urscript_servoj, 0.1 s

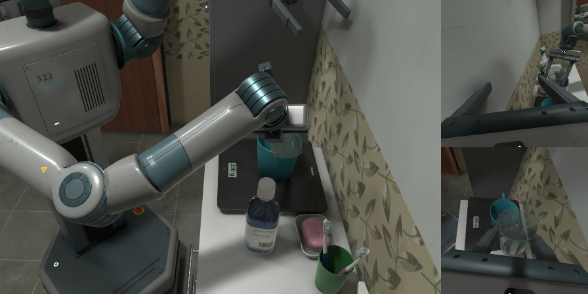R joints 83 -9 -59 68 -90 82 -51, 585 296 242, -15 62 -77, 84 49 23, 75. L joints 151 5 103 124 94 98 -147, 488 518 431, 91 -28 -31, -34 -93 -17, 128. Torso joints 648. Camera 946 -275 786, -54 52 -66, 69 72 1
servoj([1.4439, -0.1544, -1.0367, 1.1935, -1.5640, 1.4275, -0.8868]) # right
rq_move(105) # right
servoj([2.6375, 0.0948, 1.7937, 2.1578, 1.6469, 1.7097, -2.5636]) # left
rq_move(0) # left
set_torso([0.648])

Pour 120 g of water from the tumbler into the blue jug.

servoj([1.4169, -0.0239, -0.9871, 1.3265, -1.5395, 1.4038, -0.7167]) # right
rq_move(132) # right
servoj([2.6388, 0.0943, 1.7921, 2.1565, 1.6460, 1.7097, -2.5610]) # left
set_torso([0.646])
